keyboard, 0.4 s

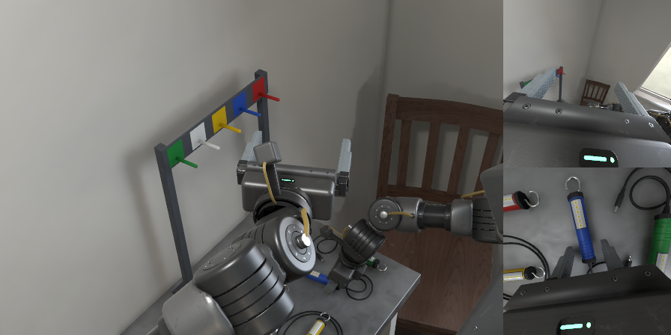R 119 1310 1024, -31 93 17, 49 0 87, 50. L 29 564 673, 20 7 98, 98 2 -20, 110. Camera 1329, -4 66 75, 100 7 0

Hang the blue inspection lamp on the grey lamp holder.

R> f1 x50
